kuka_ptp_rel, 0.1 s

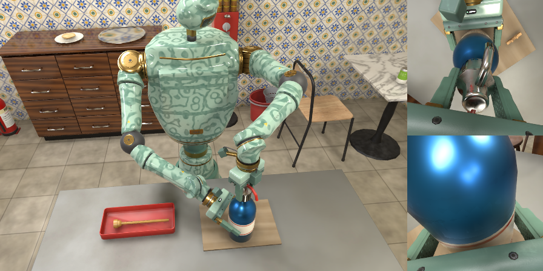R joints 56 7 -83 63 -144 9 16, 566 129 79, 52 77 -37, 83 -56 0, 91. L joints 105 18 -110 68 134 -94 112, 564 127 232, 2 1 -100, -60 80 -1, 45. Torso joints 432. Base. Camera 1180 -52 991, -77 6 -64, 9 100 -1

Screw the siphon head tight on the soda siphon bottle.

R: PTP_REL {A1 -0.11, A2 0.11, A3 0.18, A4 0.24, A5 -0.19, A6 0.16, A7 -0.05}
R: GRIP(81.1)
L: PTP_REL {A1 -1.30, A2 0.30, A3 2.52, A4 0.00, A5 -1.09, A6 -1.98, A7 -10.59}
L: GRIP(35.2)
